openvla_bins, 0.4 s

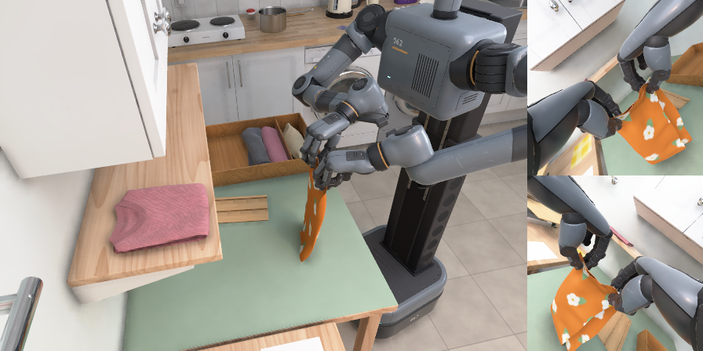R 137 -37 981, -27 85 45, -82 4 -56, 0, tips 18 42 121, 25 58 124, 6 58 123, -14 43 56. L 155 21 912, -32 68 66, 94 32 13, 0, tips 17 -41 122, 24 -57 124, 6 -56 123, -14 -43 56. Base. Camera 1699, -5 -77 -64

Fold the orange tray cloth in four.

111 112 111 129 130 126 0 128 128 128 128 128 128 128 128 128 128 128 128 111 112 111 127 131 124 0 128 128 128 128 128 128 128 128 128 128 128 128 128 128 128
